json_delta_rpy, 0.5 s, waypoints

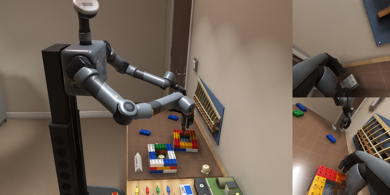R 609 -15 90, -1 0 -100, 26 97 -1, 46, tips 17 18 124, 27 80 125, 6 80 129, -13 40 67. L 601 446 64, 1 -1 -100, -77 -64 0, 42, tips 16 -17 123, 26 -76 125, 6 -76 125, -13 -40 66. Base. Camera 478 -1283 825, -7 91 -40, 100 8 2

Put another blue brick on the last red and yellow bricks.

{"right": {"position": {"x": -68.0, "y": 167.9, "z": -9.4}, "rotation": {"roll": -0.4, "pitch": -0.1, "yaw": -7.7}, "grip": 0.44, "thumb": {"thumb_x": 0.1, "thumb_y": -0.1, "thumb_z": 0.0}, "index": {"index_x": 0.1, "index_y": -4.0, "index_z": 0.0}, "middle": {"middle_x": 0.0, "middle_y": -3.7, "middle_z": -4.5}, "ring": {"ring_x": -0.1, "ring_y": 0.1, "ring_z": -0.4}}, "left": {"position": {"x": -2.7, "y": 1.3, "z": 0.9}, "rotation": {"roll": 0.0, "pitch": -0.2, "yaw": 0.0}, "thumb": {"thumb_x": 0.1, "thumb_y": 0.5, "thumb_z": 0.0}, "index": {"index_x": -0.1, "index_y": 0.8, "index_z": -0.8}, "middle": {"middle_x": 0.0, "middle_y": -0.9, "middle_z": 0.8}, "ring": {"ring_x": -0.2, "ring_y": -0.3, "ring_z": -0.6}}, "base": {"forward": -0.1, "left": 0.0, "turn_left": 0.0}}
